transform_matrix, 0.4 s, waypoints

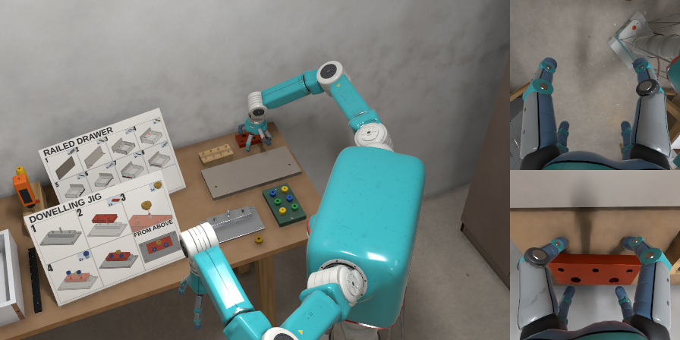R 525 -533 26, 17 -22 -96, 98 -8 20, 101, tips 0 -57 123, 58 0 123, 0 57 123, -57 0 123. L 310 371 347, 0 0 -100, 0 -100 0, 126, tips 0 73 123, 73 0 123, 0 -73 123, -73 0 123. Base. Camera -104 1069 1560, 26 -66 -70, -94 -32 -5
right matrix: 0.122 0.977 0.175 0.525 0.972 -0.082 -0.220 -0.533 -0.201 0.197 -0.960 0.026; gripper: 0.101; thumb: 0.000 -0.057 0.123; index: 0.058 0.000 0.123; middle: 0.000 0.057 0.123; ring: -0.057 0.000 0.123
left matrix: 1.000 0.001 -0.002 0.310 0.001 -1.000 -0.001 0.371 -0.002 0.001 -1.000 0.347; gripper: 0.126; thumb: 0.000 0.073 0.123; index: 0.073 0.000 0.123; middle: 0.000 -0.073 0.123; ring: -0.073 0.000 0.123
base: 0.000 0.000 0.000

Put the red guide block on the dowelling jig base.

right matrix: 0.122 0.977 0.174 0.521 0.972 -0.082 -0.221 -0.529 -0.202 0.196 -0.960 0.025
